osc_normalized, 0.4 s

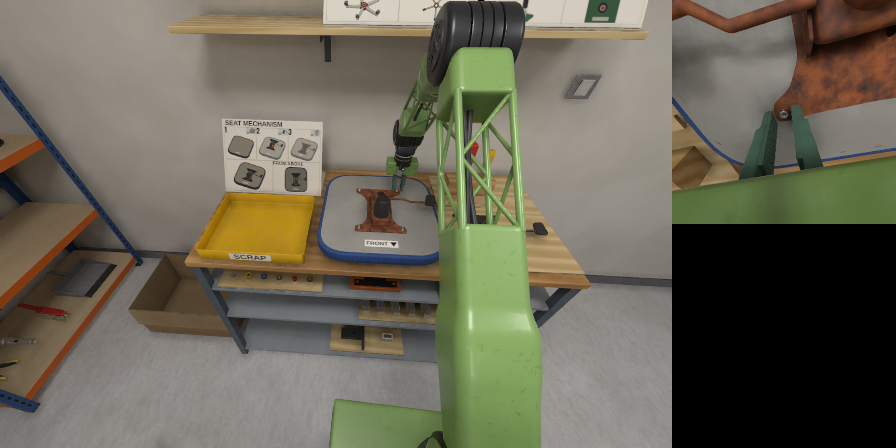R 931 57 871, 0 0 -100, -5 100 0, 20. Base. Camera 22 204 1534, 72 8 -69, 11 -99 0

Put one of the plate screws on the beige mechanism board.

[0.004, 0.000, -0.045, 0.000, 0.000, 0.000, 0.61, 0.000, 0.000, 0.000]
